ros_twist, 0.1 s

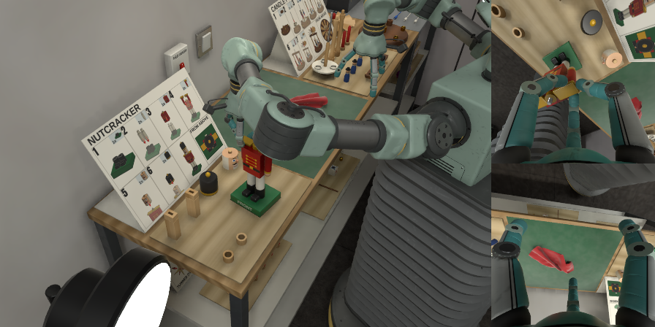R 383 9 242, 0 0 -100, 0 100 0, 142, tips 0 -82 147, 71 41 147, -71 41 147. L 403 453 212, -1 0 -100, 97 24 -1, 19, tips 0 13 144, 18 -8 146, -17 -8 146. Base. Camera -334 996 931, 60 -45 -66, -60 -80 -1

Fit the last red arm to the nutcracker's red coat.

right_twist: {linear: {x: 0.000, y: 0.000, z: 0.000}, angular: {x: 0.00, y: 0.00, z: 0.00}}
right_gripper: {position: 0.142}
right_thumb: {thumb_x: 0.000, thumb_y: 0.000, thumb_z: 0.000}
right_index: {index_x: 0.000, index_y: 0.000, index_z: 0.000}
right_middle: {middle_x: 0.000, middle_y: 0.000, middle_z: 0.000}
left_twist: {linear: {x: 0.000, y: 0.000, z: 0.000}, angular: {x: 0.00, y: 0.00, z: 0.00}}
left_gripper: {position: 0.004}
left_thumb: {thumb_x: 0.000, thumb_y: 0.000, thumb_z: 0.000}
left_index: {index_x: 0.000, index_y: 0.000, index_z: 0.000}
left_middle: {middle_x: 0.000, middle_y: 0.000, middle_z: 0.000}
cmd_vel: {linear: {x: 0.000, y: 0.000}, angular: {z: 0.00}}
